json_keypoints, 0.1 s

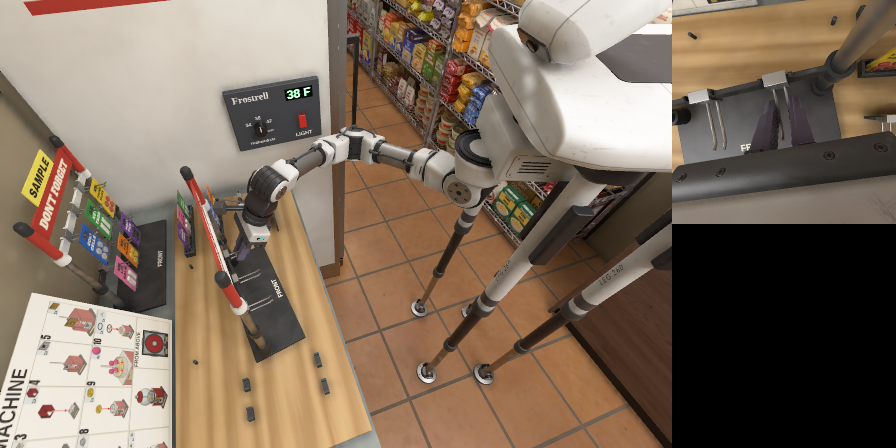R 816 154 1011, 45 28 -85, 53 -85 0, 14. Base. Camera 529 583 1683, 5 -62 -78, -100 -6 -1
{"arm": {"points": [762.3, 119.8, 1112.8, 807.1, 168.0, 1011.0, 825.0, 139.1, 1010.9]}, "base": [0.0, 0.0, 0.000]}

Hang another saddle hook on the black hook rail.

{"arm": {"points": [762.5, 119.8, 1112.7, 803.9, 173.5, 1011.0, 828.6, 133.6, 1010.8]}, "base": [-0.1, 0.1, 0.000]}
